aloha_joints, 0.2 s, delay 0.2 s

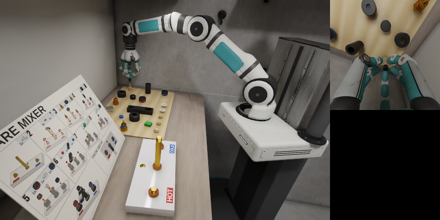R joints 42 49 53 0 78 5, 584 -462 119, 0 0 -100, 69 -72 0, 28, tips 0 -22 147, 21 -7 147, 13 18 147, -13 17 146, -20 -7 146. Torso joints 583. Base. Camera 577 654 501, -17 -86 -48, -99 15 7
[0.725, 0.861, 0.927, 0.004, 1.354, 0.080, 0.18, 0.000, -0.022, 0.147, 0.021, -0.007, 0.147, 0.013, 0.018, 0.147, -0.013, 0.017, 0.146, -0.020, -0.007, 0.146, 0.583, 0.000, 0.000, 0.000]

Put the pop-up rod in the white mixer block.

[0.748, 0.942, 0.803, 0.003, 1.371, 0.102, 0.18, 0.000, -0.022, 0.146, 0.021, -0.007, 0.146, 0.013, 0.018, 0.146, -0.013, 0.017, 0.146, -0.021, -0.007, 0.146, 0.583, 0.000, 0.000, 0.000]
